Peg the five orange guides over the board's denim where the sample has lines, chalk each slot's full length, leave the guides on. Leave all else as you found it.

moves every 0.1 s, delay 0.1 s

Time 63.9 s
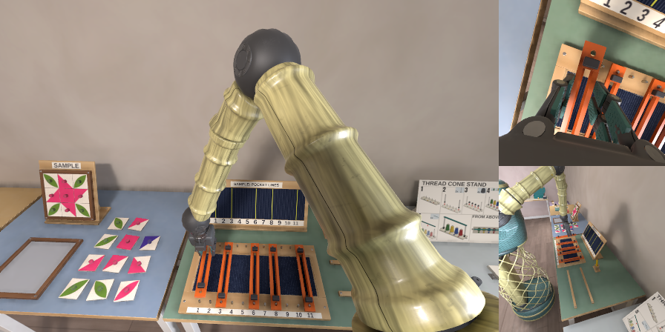C536 R458690368501598520600500498035e507523349

R499516496e502516509
R499514497e510518513
R500508500e510512510
Re504505504
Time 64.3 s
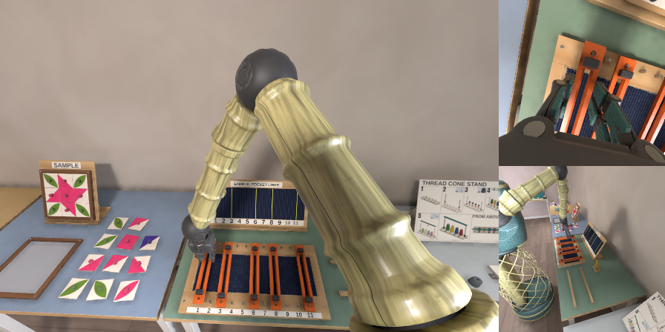C536 R458695367501598519600499496035e508529353

hold
hold
hold
hold
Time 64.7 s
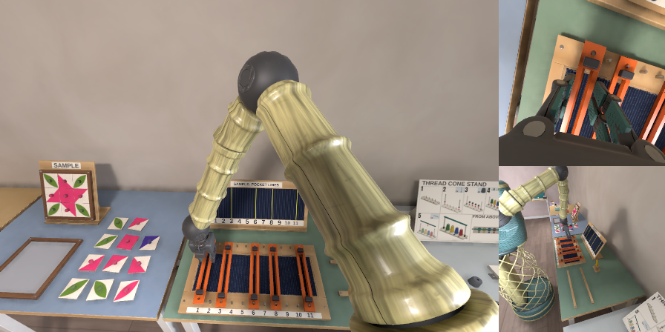C536 R458695367501598519600500496035e509530354

hold
hold
hold
R499501500
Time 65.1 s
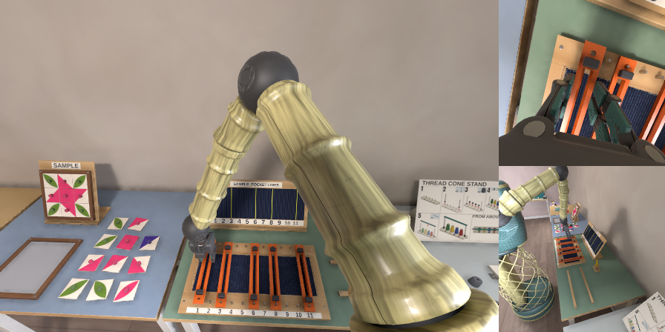C536 R458695367501598519600500497035e509530354

R499502500
R499503500
R499504500
R500504500
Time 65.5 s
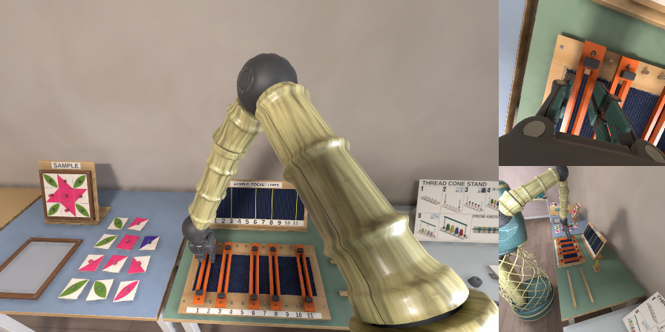C536 R457697367501598519600500497035e508531354

R500504500
R500504500
R500504500
R500504500
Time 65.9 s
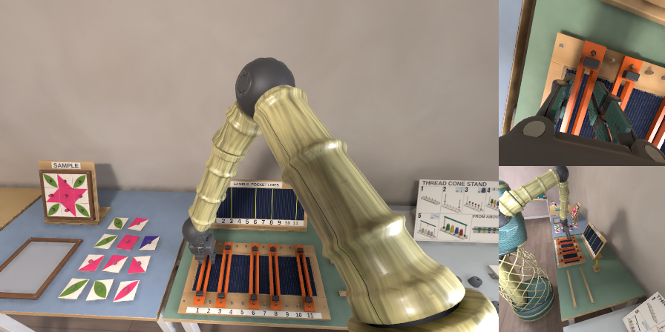C536 R457699367501598519600500497035e508533355

R500504500
R500504499
R500504499
hold
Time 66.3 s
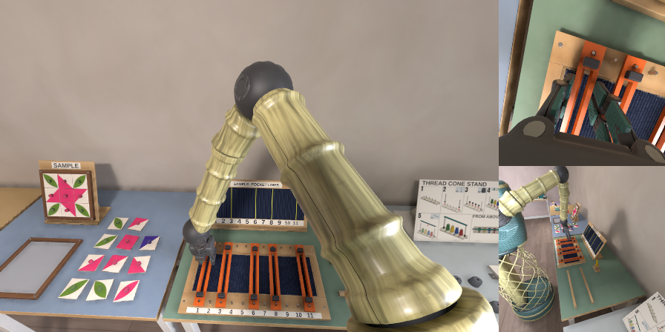C536 R457700367501598519600500497035e507534355

hold
hold
R500500500500500500511
hold
hold
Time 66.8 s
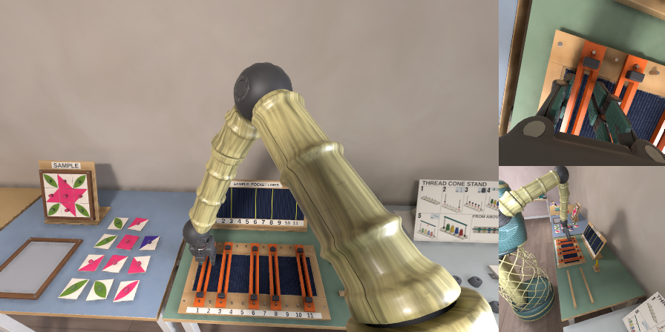C536 R457701367501598519600500497044e507535355

hold
hold
hold
R500485499
R502470500
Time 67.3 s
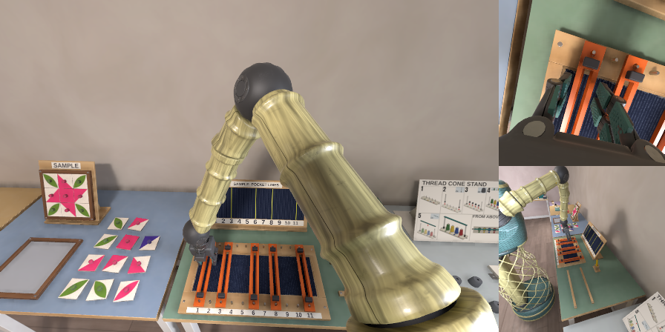C536 R457699367501598519600500497046e508533354

R512462502501500500500
R524462504
R537471507502500500500
R548484509502500500500e527476495
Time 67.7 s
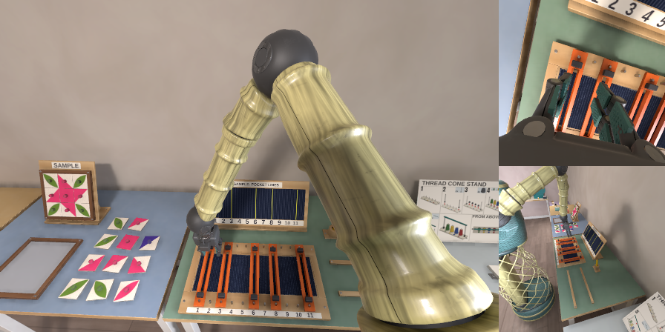C536 R467683369501598521600500497046e519518352

R552491510502500500500
R553491510503500500500
R553491509503500499500
R553491510503500499500
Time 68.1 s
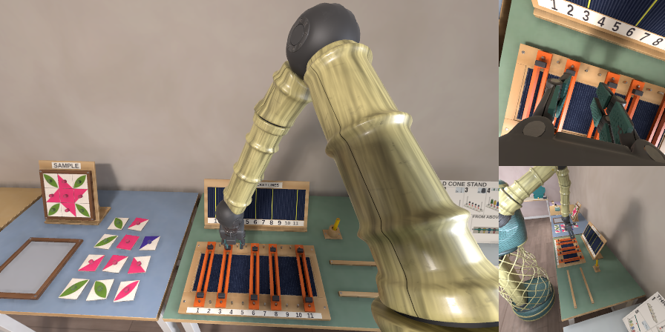C536 R491679374501597525600500497046e535512351

R553492510503500499500e546492500
R553493510503500500500e548493498
R552493510503500500500
R553493509503500499500
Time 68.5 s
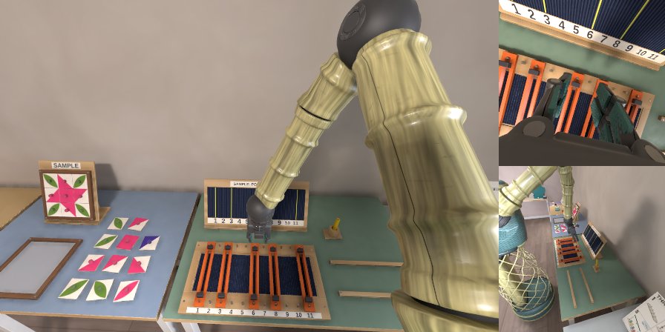C536 R514676378500596530600500497046e558509351

R553494510503500499500
R553495510503501500500e550497491
R552495510503501500500e547498489
R552495510503500499500
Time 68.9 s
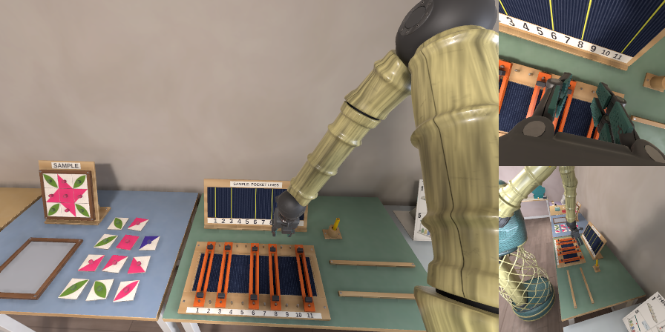C536 R538673383500594534600501497046e581508347

R553496509503500499500
R553497509
R553497510502500500500e540500482
R552497511503500499500e538501481
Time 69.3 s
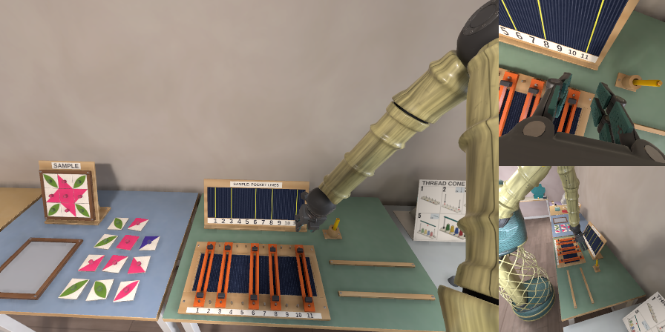C536 R562672388500593537600501497046e601508340

R552498510503500499500e536502481
R552498510503500499500
R549498509
R544499509502501500500
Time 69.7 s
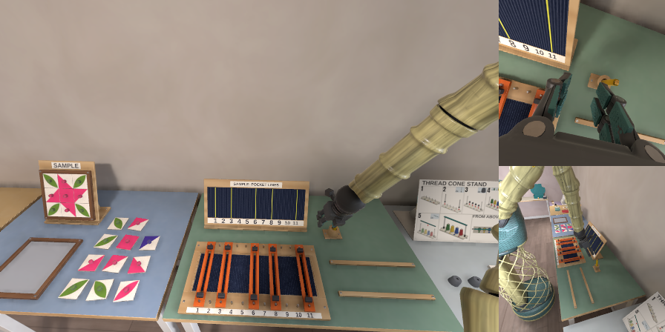C536 R582671392501592540600500497046e613508333

R533499506
R523499504501500499500
R511499502
hold
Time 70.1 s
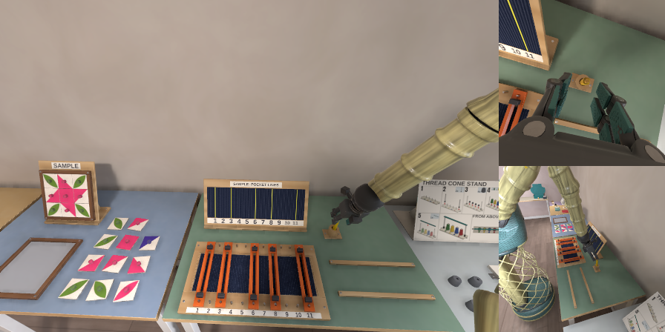C536 R596671395501591542600500497046e623510327

hold
hold
hold
R501509506500500500490
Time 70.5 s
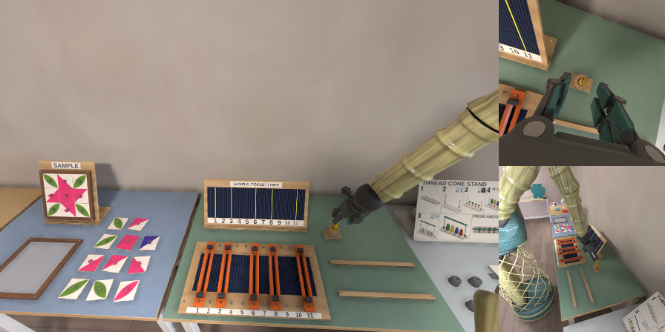C536 R596671395501591542600500497046e623509328

R502519512
R503526515e504525516
R503527516501501500500e505527516
R501524512e505526514
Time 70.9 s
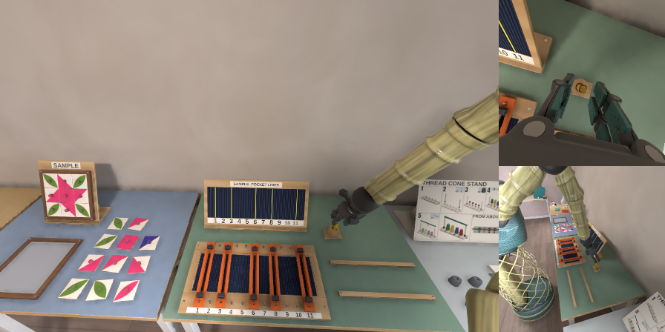C536 R597679400501591542600500497036e623516332

R500520508e506522510
R500516505e506518507
R500513503e505514505
R500507502e504508502
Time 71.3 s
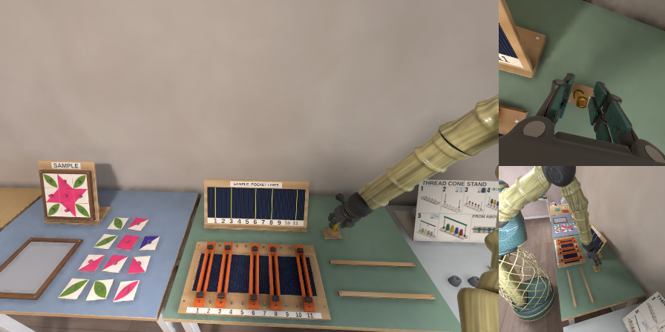C536 R597689404502591542600500496036e625528338

Re502503500
hold
R499498499500500500464
hold
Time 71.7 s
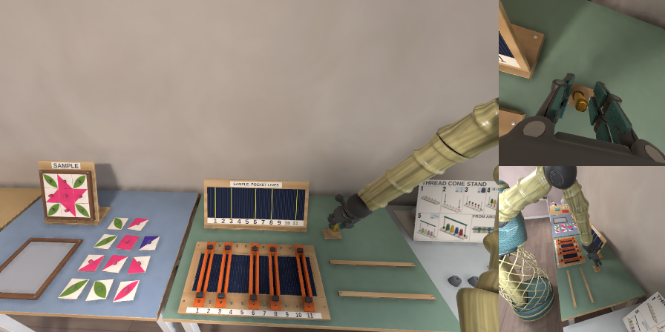C536 R597689404501591542600500496035e626528338

hold
hold
hold
hold
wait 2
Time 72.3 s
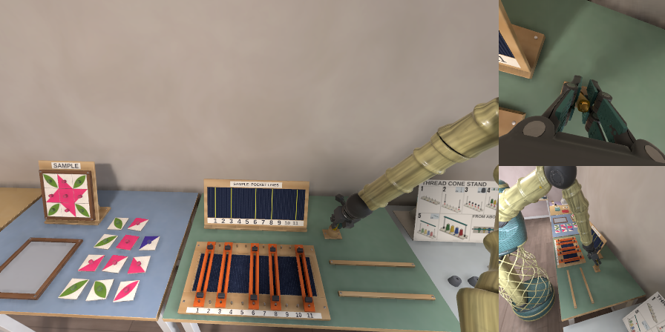C536 R597689404501591542600500496012e626528338

R499487500
R499475500
R499467499
R497465499
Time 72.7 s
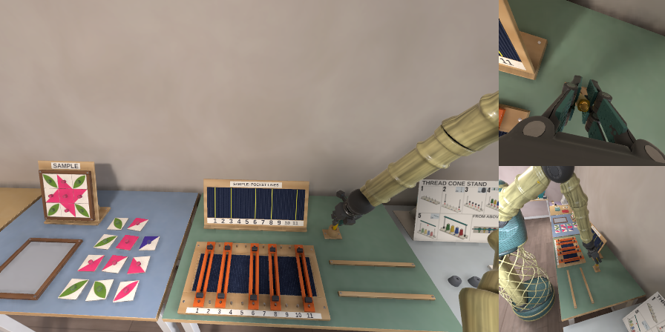C536 R597680404501590543600500496012e622519335

R490470498499498499500
R481477497499495499500
R466486495500491500500
R454494492500487500500
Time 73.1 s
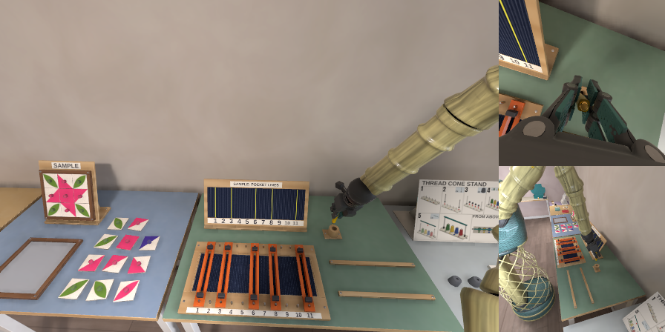C536 R589670402499591542600500504012e615509333

R449498490500485500500
R447498490499485500500
R447499490499486500500e476497512
R446499490499486500500e475499512
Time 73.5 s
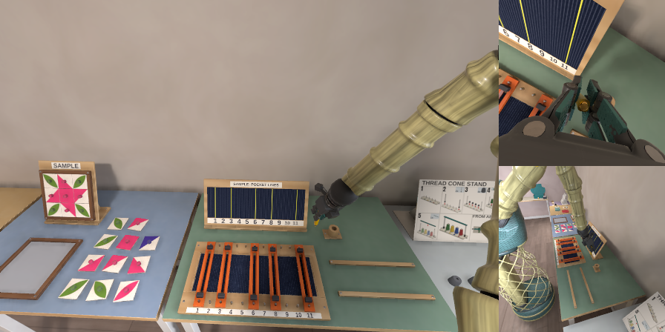C536 R566670398491591540597499526012e605508338

R446500489500486501500e476500512
R448500489500486501500e474500512
R448500490499485500500e473501512
R447501490499485500500e471501512
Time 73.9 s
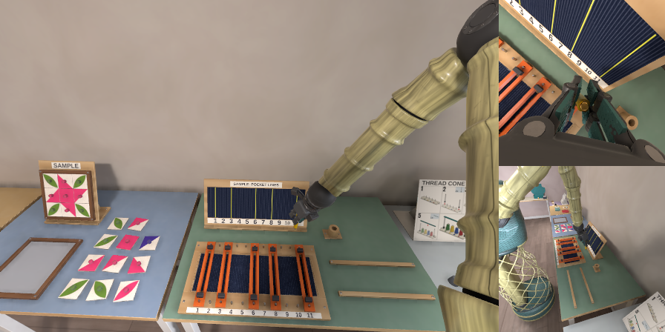C536 R542670393482591536589499546012e593507343

R447501490500486500500
R447501490500486500500
R448501490499486500500
R448502490499486501500
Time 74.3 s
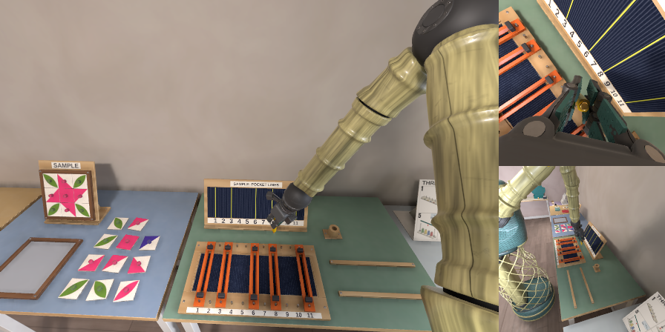C536 R519671389476592531577499564012e577508348

R448503490500486501500
R449503491500486500500
R449503490499488500500
R448503490499489500500
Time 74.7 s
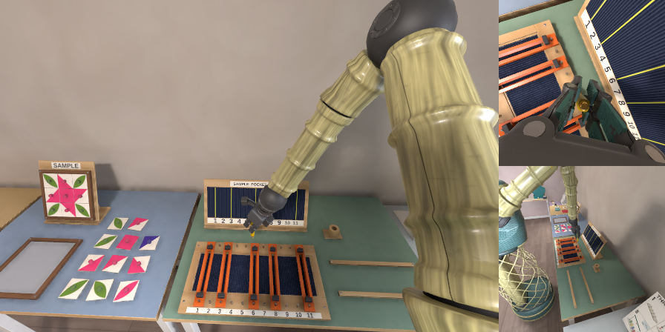C536 R496672384470592524562500578012e559509351

R448504490500489500500
R448504490500489500500
R449504491500489500500
R451504491500489500500
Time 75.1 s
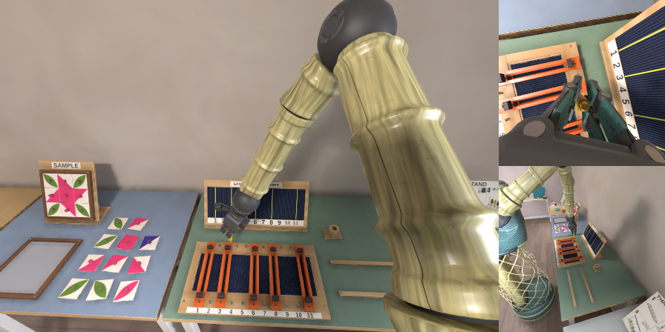C536 R473674379467593519548499588012e538511351

R457504492500490501500
R467505493500492501500
R479509496500495500500
R488514498500498500500
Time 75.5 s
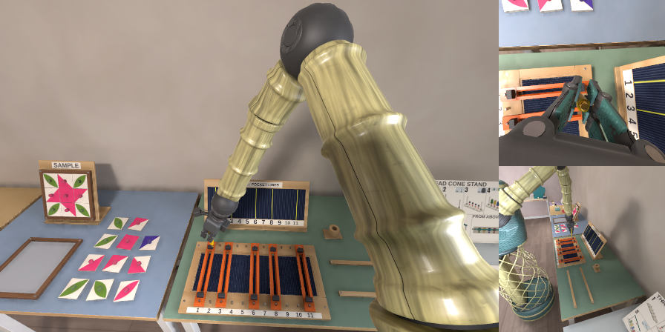C536 R458677376465593514537500593012e525514351

R494516499
R498516499
R500509500
hold
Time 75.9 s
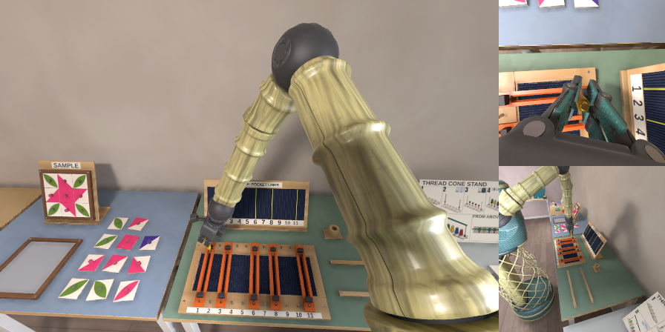C536 R456683376465593514537500593012e525520354

hold
hold
hold
hold
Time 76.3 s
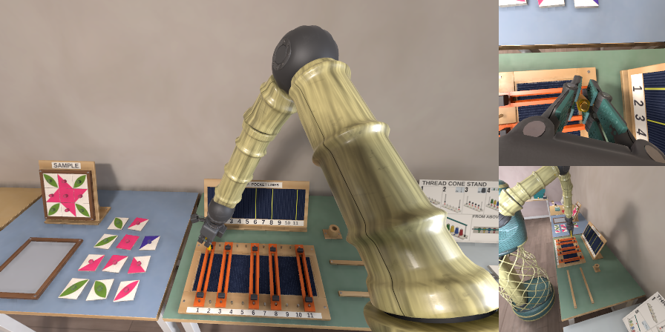C536 R456683376465593514537500593012e525520354

R500501500
R499502499
R499504499
R500505499e498504502
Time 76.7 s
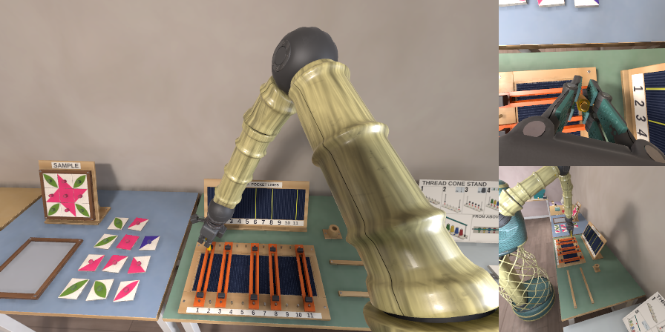C536 R456684376465593514537500593012e525521355

R500505500e498504502
R500505500e500505503
R500506499e500506503
R500506499e500506503
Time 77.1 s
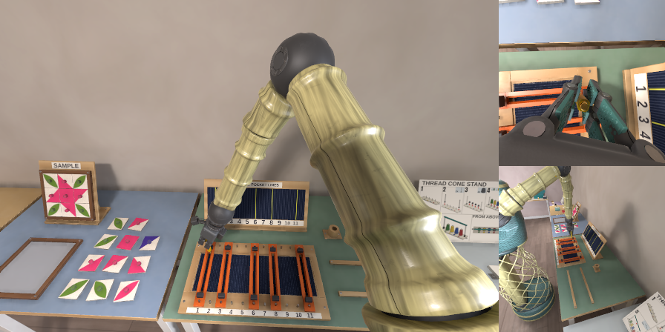C536 R456687376465593514537500593012e524523356

R500505500e500506503
R500505500e501505503
R500504500e500504502
R500499500
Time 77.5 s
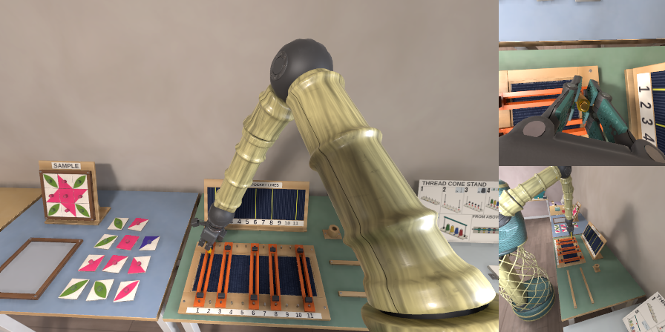C536 R456689376465592514537500593012e524525357

hold
hold
hold
R500500499
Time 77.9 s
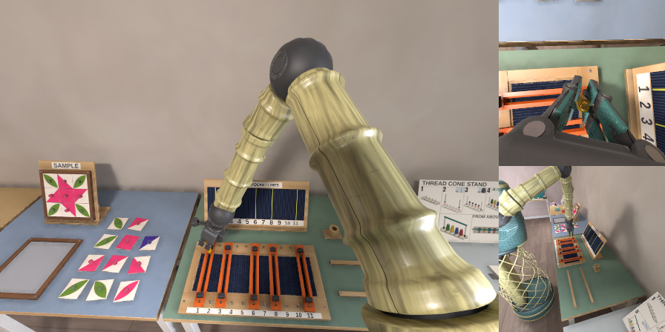C536 R456688376465593514537500593012e524525357

hold
hold
R500501500
R500501498
R500501493
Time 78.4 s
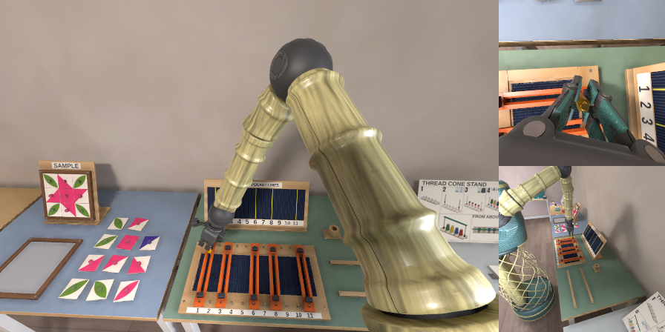C536 R456689376465593514537500593012e524525357

R499502487
R499501480
R499501474
R498501470
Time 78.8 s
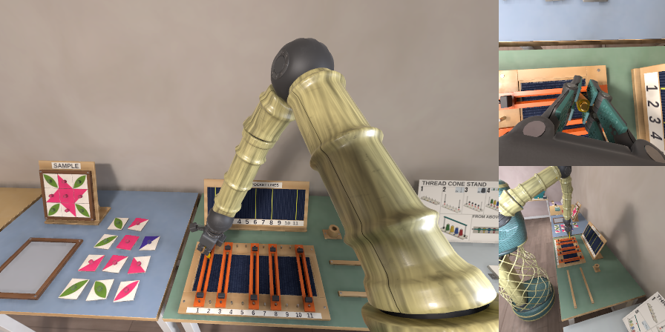C536 R456689368465592515537499593012e525525357

R498501469
R498501469
R499501469
R499501469
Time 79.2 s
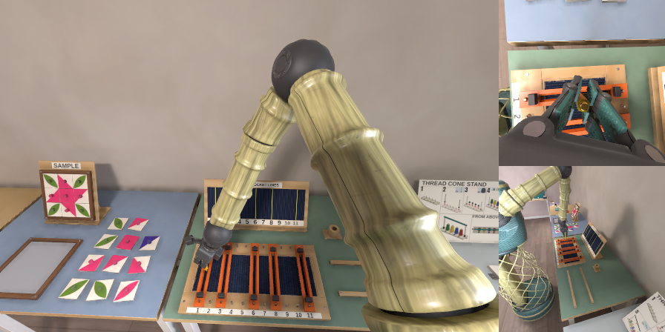C536 R456689354465592515537499593012e525526357

R499501470
R498502471
R498501475
R499501481
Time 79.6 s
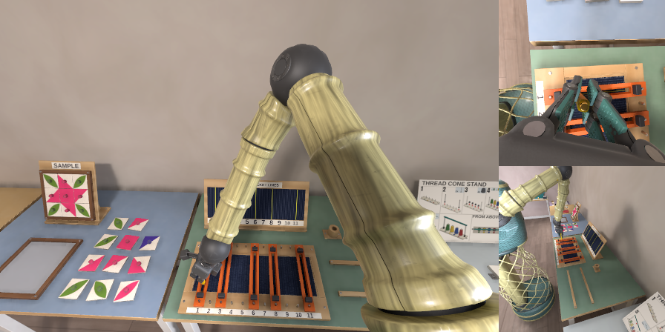C536 R455689342465593515537499593012e524528358

R499501489
R500501495
hold
hold
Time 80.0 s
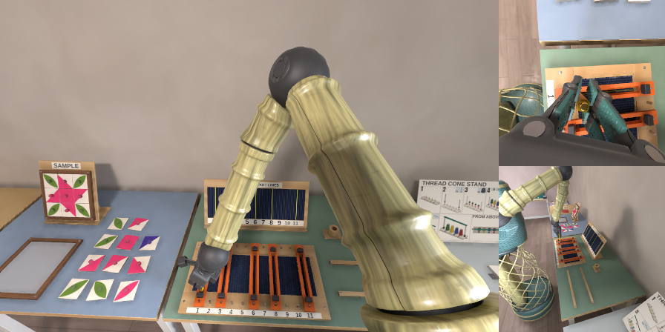C536 R455689339465593514537500593012e524529358

R499502500
hold
hold
R500494501
R501488505
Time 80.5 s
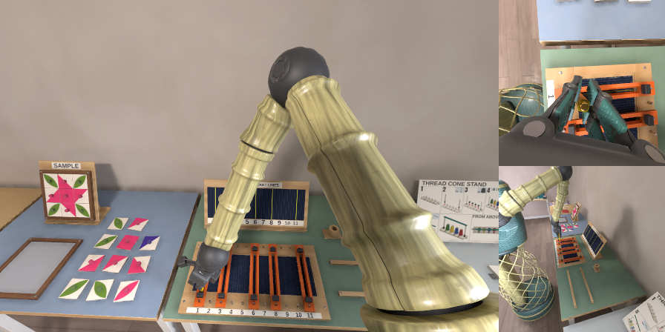C536 R455689339465593514537500593012e524527358

R507485517
R515486528
R525492536
R531497540499500500500
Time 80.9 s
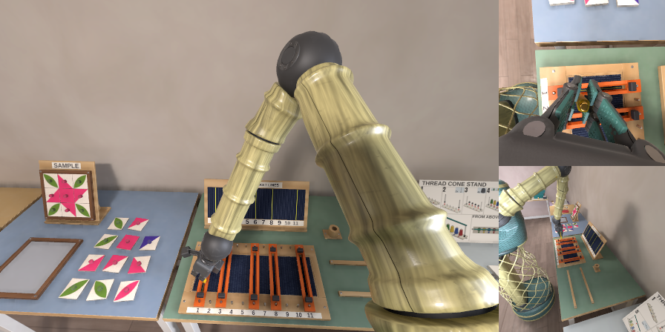C536 R460683348465593514537500593012e532521356

R534499541
R532499540
R522502537
R511506533
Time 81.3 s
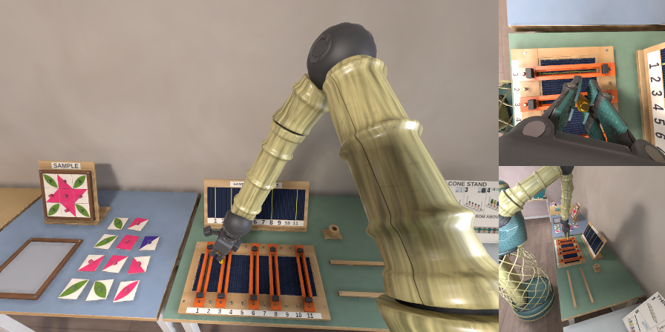C536 R473682366465593513537501593012e544519357

R503509525
R500511515
R500512506
R500511501
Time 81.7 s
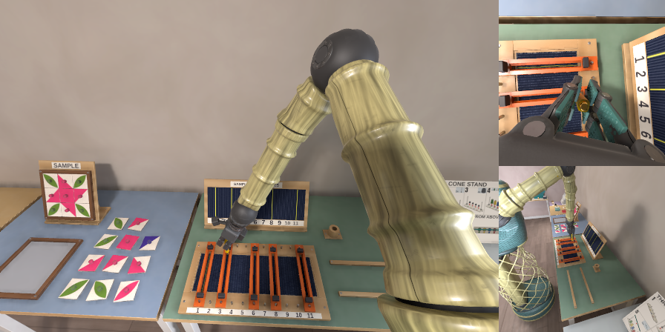C536 R475686375465593513537501593012e544524359

R500507499
hold
hold
hold
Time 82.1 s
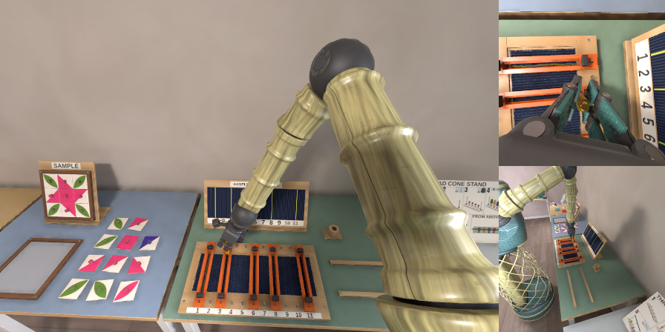C536 R475689375465593514537500593012e545525361

hold
hold
R499501495
R499501489
R499501482
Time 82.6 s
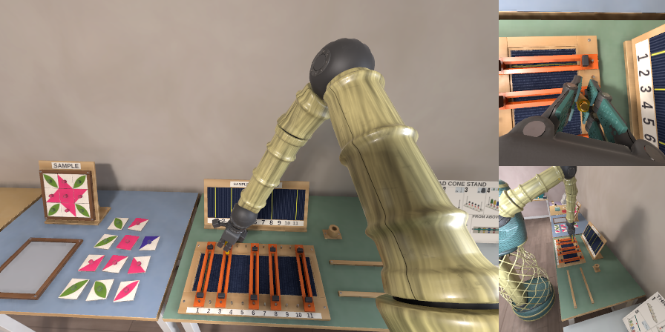C536 R475689374465593514537500593012e545525360

R499501475
R499501471
R499501470
R498501469
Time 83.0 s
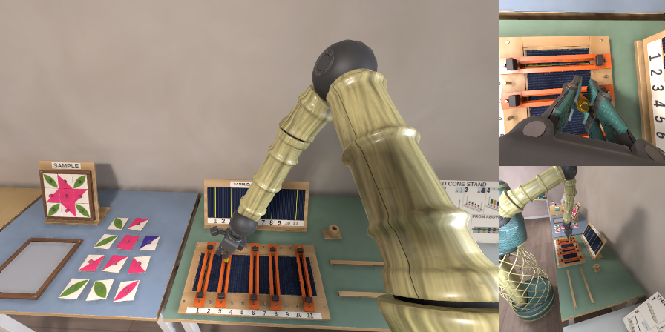C536 R475689363465593514537500593012e547527361

R498501469
R498501469
R499501469
R499501470
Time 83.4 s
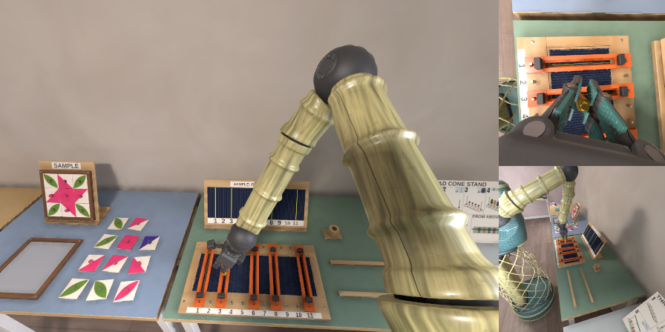C536 R474689350465593514537500593012e548529363

R499501473
R499501479
R499501485
R499502492
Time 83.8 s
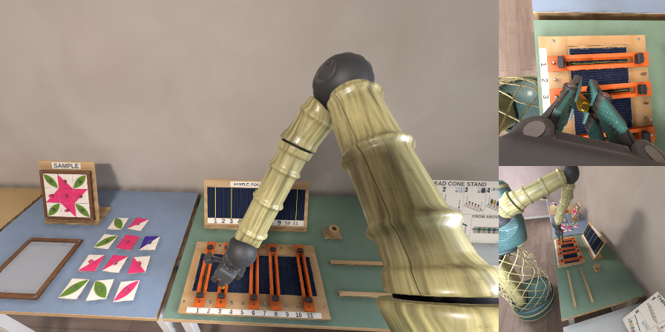C536 R474689341465593514537500593012e548532364

R500501497
hold
hold
hold
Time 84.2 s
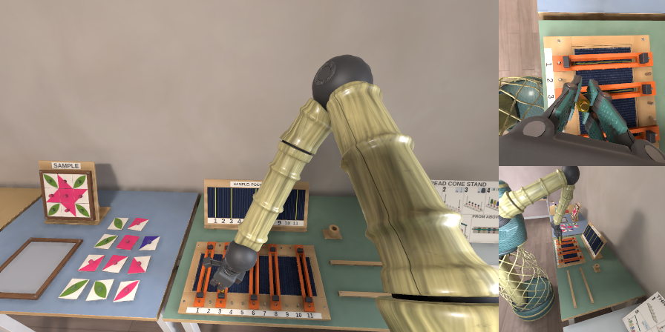C536 R474689339465593514537500593012e548533364

R500494502
R501488505
R508485513
R516486522
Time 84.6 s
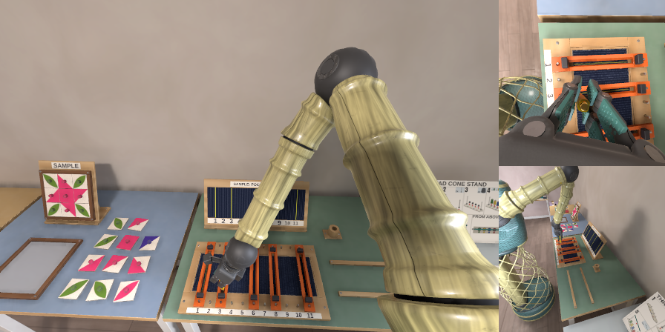C536 R476685341465593514537500593012e550527362

R527491529
R536497531
R539499530
R539499531
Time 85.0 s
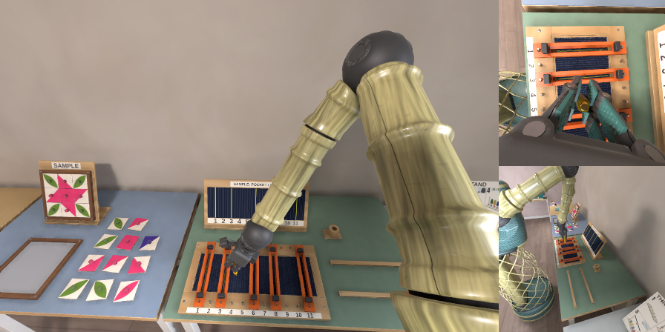C536 R490682355465593513537501593012e564522358

R537499531
R534501530
R521503530
R509506528
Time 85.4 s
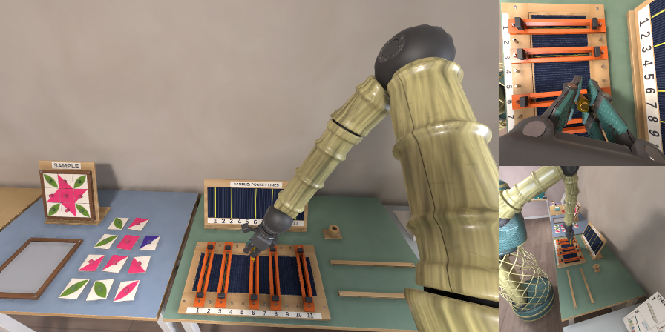C536 R503683369465593513537501593012e575520356

R502509521
R499511512
R500512504
R500511500
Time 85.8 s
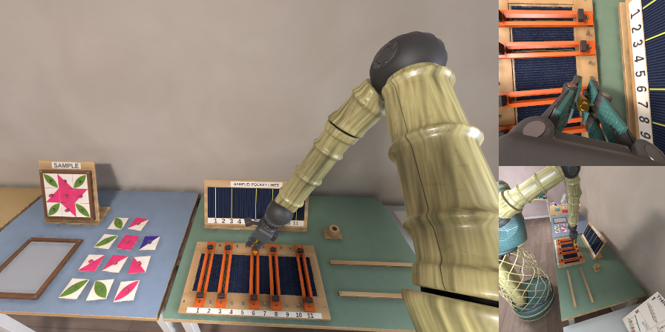C536 R504687375465593513537500593012e574523358

R500506500
hold
hold
hold
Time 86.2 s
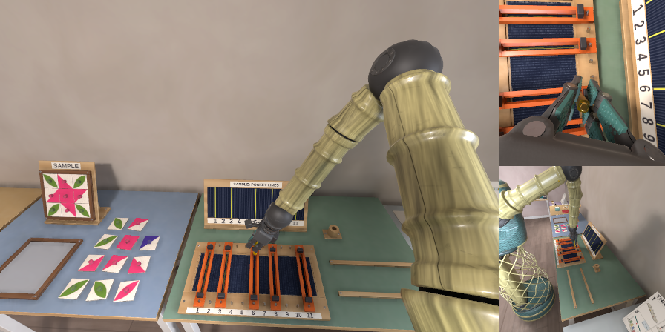C536 R504689375465593514537500593012e574526360

hold
hold
R499501499
R499501494
